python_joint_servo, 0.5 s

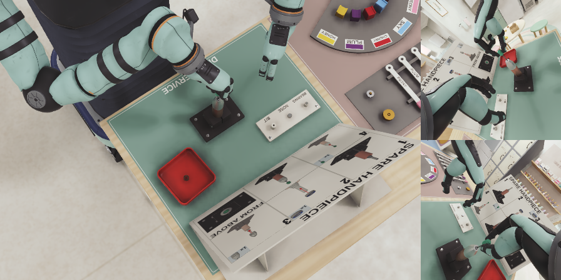R joints 55 13 -39 104 58 -114 79, 494 42 166, 5 5 -100, 93 37 6, 2, tips 12 29 104, 13 48 105, 6 38 53. L joints 65 69 -62 112 91 -57 28, 495 172 151, 0 -1 -100, -69 72 0, 40, tips 13 -13 104, 20 -65 105, 5 -66 105. Torso joints 258. Base. Camera 835 -232 1234, -24 18 -95, 58 82 1
right.servo_j([0.962, 0.229, -0.680, 1.818, 1.020, -1.988, 1.374])
right.gripper.move(0.002)
right.move_thumb(0.012, 0.029, 0.104)
right.move_index(0.013, 0.048, 0.105)
right.move_middle(0.006, 0.038, 0.053)
left.servo_j([1.139, 1.209, -1.085, 1.952, 1.584, -0.987, 0.493])
left.gripper.move(0.040)
left.move_thumb(0.013, -0.013, 0.104)
left.move_index(0.020, -0.065, 0.105)
left.move_middle(0.005, -0.066, 0.105)
torso.move(0.258)
base.move(0.000, 0.000, 0.000)

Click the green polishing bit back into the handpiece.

right.servo_j([0.959, 0.229, -0.684, 1.815, 1.012, -1.978, 1.370])
right.gripper.move(0.000)
right.move_thumb(0.013, 0.037, 0.102)
right.move_index(0.014, 0.040, 0.102)
left.move_middle(0.006, -0.065, 0.105)
